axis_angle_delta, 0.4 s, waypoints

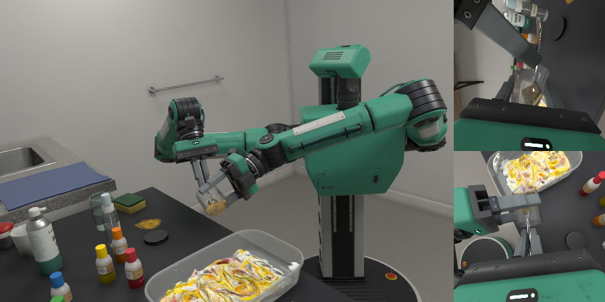R 472 -444 140, 47 24 -85, 46 -89 1, 7. L 530 -421 122, 56 -74 -37, -23 30 -93, 57. Camera 1289 -248 480, -94 -15 -29, -12 99 -10

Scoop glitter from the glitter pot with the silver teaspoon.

right position: -0.9 -0.6 -1.6; rotation: 0.47 -0.88 0.00 16.7; gripper: 0.0
left position: 0.0 0.0 0.0; gripper: 4.0
